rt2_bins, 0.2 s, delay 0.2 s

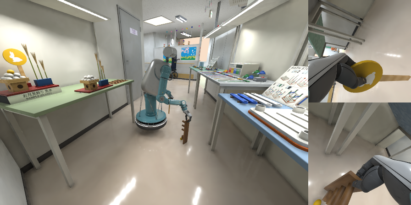R 446 -324 335, -5 2 -100, 57 -82 -5, 6, tips 15 32 124, 20 53 125, 4 54 124. L 338 381 337, -22 43 -88, -87 -49 -2, 4, tips 15 -35 124, 20 -53 126, 4 -54 126. Base. Camera 38 -1483 1036, 1 93 -37, 100 -1 -1

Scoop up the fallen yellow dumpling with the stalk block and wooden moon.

0 128 128 128 128 128 128 255 128 128 128 128 128 128 128 128 128 128 128 128 128 128 128 255 128 128 128 128 128 128 128 128 128 124 132 128
